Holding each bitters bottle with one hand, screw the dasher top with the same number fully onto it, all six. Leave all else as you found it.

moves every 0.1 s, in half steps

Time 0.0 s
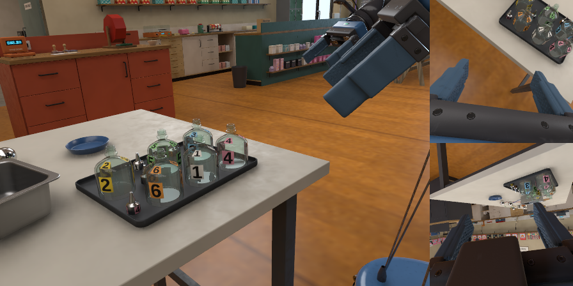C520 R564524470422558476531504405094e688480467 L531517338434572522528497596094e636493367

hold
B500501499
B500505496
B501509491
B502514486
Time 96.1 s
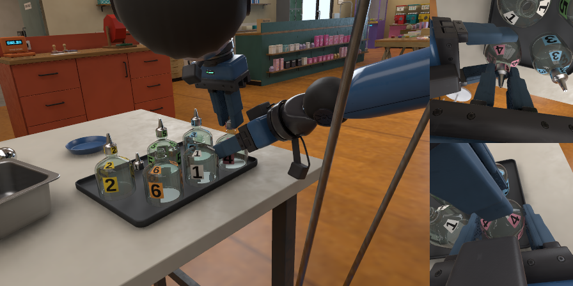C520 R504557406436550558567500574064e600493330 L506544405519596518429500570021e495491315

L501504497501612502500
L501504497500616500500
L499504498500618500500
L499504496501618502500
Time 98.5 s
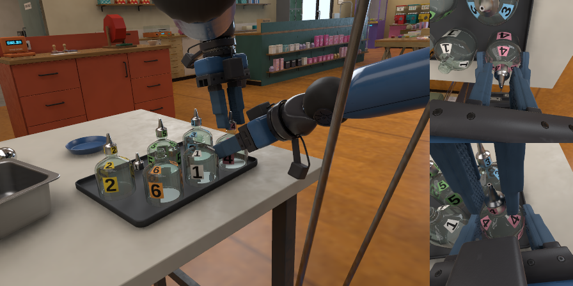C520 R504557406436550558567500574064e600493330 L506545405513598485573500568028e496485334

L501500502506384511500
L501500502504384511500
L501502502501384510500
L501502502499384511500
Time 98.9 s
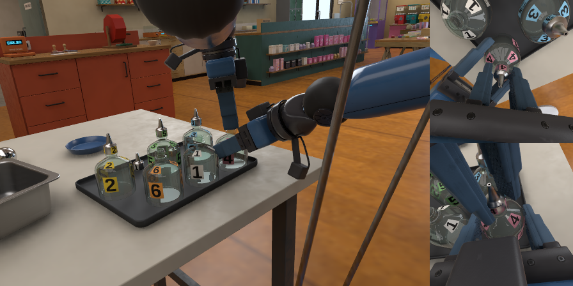C520 R504557406436550558567500574064e600493330 L506546405512599500493501600028e496489325

L499500503497384511500
L498500501495382510500
L500500500492382507500
L500500500491384505500
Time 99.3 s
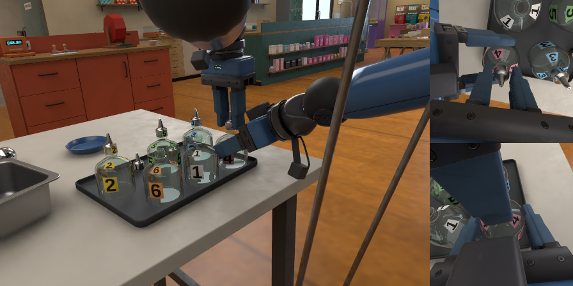C520 R504557406436550558567500574064e600493330 L506546405502600503417500556028e497489324

L498500501492384502500
L498502501496384501500
L499500498500384500500
L499500498500398500472
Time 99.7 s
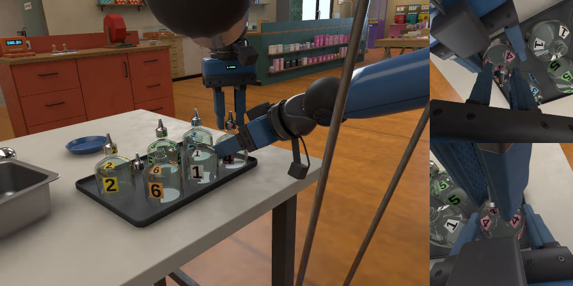C520 R504557406436550558567500574064e600493330 L505546405500600500404500472028e498488326

L500500500500442500500
hold
hold
hold
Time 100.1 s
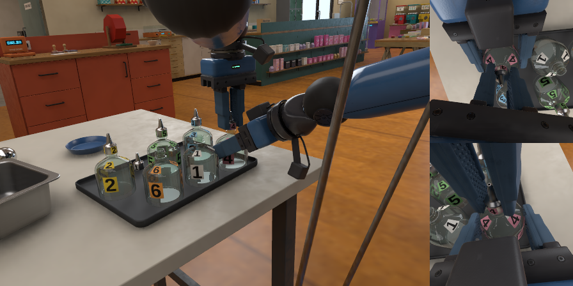C520 R504557406436550558567500574064e600493330 L505546405500600500414500448021e498488326

hold
L500500500500514500500
L500500500500560500500
L500500500500600500500
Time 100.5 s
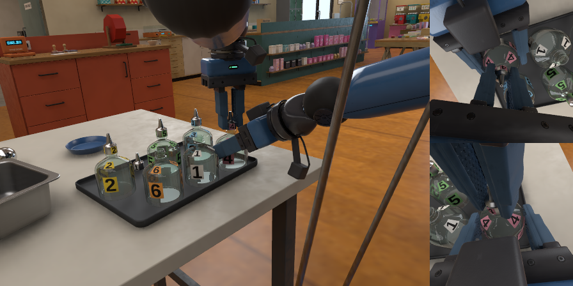C520 R504557406436550558567500574064e600493330 L505546405500600500403500477021e498488326

L502500499500614500500
L502500499500616500500
L502500499499616498500
L500500500499616498500
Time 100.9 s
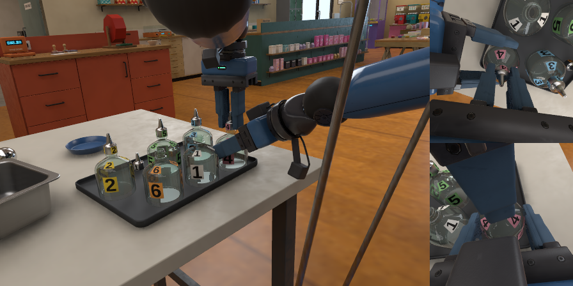C520 R504557406436550558567500574064e600493330 L505546405500600500421500561021e498488326

L499500498500616500500
L501500497500616500500
L499500498500616500500
L499500498500618500500
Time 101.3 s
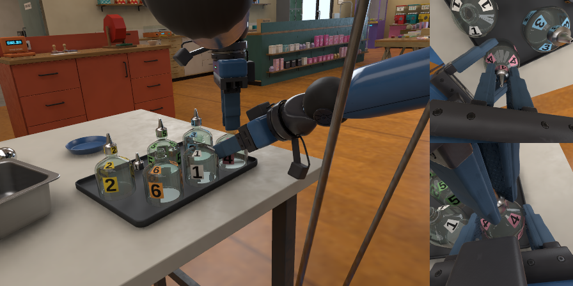C520 R504557406436550558567500574064e600493330 L506546405500600500497500600021e498488326

L499500498500618500500
L499500498500616500500
L499500498500616500500
L499500498500616500500
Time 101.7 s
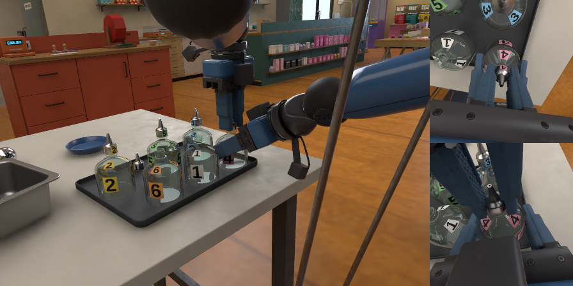C520 R504557406436550558567500574064e600493330 L506546405500600500576500565021e498488325

L500500500500616500500
L500500500500602500510
L500500500500558500507
hold
